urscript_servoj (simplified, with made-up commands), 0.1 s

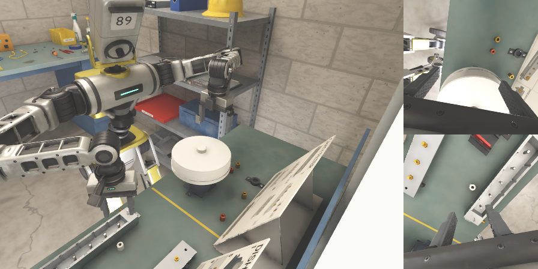R joints 92 63 -87 117 -87 93 95, 388 -256 133, 0 0 -100, -65 -76 0, 54. L joints 109 50 -91 118 107 -96 -21, 368 179 213, 0 0 -100, 100 1 0, 110. Torso joints 422. Base. Camera 824 -459 668, -53 65 -54, 76 65 4
right: servoj([1.6077, 1.0974, -1.5230, 2.0391, -1.5184, 1.6310, 1.6504])
right: rq_move(131)
left: servoj([1.9010, 0.8751, -1.5796, 2.0561, 1.8697, -1.6834, -0.3598])
left: rq_move(0)
set_torso([0.422])
set_base([0.000, 0.000, 0.0000])

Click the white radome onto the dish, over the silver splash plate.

right: servoj([1.6077, 1.0971, -1.5234, 2.0397, -1.5193, 1.6312, 1.6512])
left: servoj([1.8784, 1.0488, -1.5772, 2.1386, 1.8390, -1.7079, -0.4493])
set_base([0.000, 0.000, 0.0001])
